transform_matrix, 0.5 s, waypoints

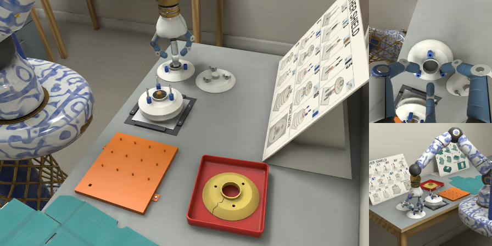R 370 336 43, 1 0 -100, 100 -5 1, 47, tips 0 -32 133, 27 16 133, -27 15 133. Base. Camera 729 -473 614, -28 67 -69, 94 34 -6
matrix: 0.050 0.999 0.014 0.370 0.999 -0.050 0.001 0.336 0.002 0.014 -1.000 0.043; gripper: 0.047; thumb: 0.000 -0.032 0.133; index: 0.027 0.016 0.133; middle: -0.027 0.015 0.133
base: 0.000 0.000 0.000

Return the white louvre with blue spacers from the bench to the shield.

matrix: 0.050 0.999 0.014 0.371 0.999 -0.050 0.001 0.336 0.002 0.014 -1.000 0.018; index: 0.027 0.016 0.132
